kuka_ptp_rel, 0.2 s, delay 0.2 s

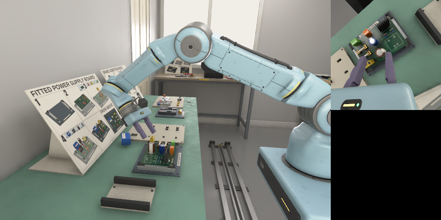R joints 2 60 -16 68 -19 116 -35, 586 -61 90, -59 27 -76, 42 91 -1, 44. Torso joints 584. Camera 433 580 383, 12 -95 -29, -99 -13 2

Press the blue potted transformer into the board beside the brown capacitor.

PTP_REL {A1 0.40, A2 1.77, A3 -4.35, A4 -3.83, A5 10.04, A6 -9.58, A7 12.86}
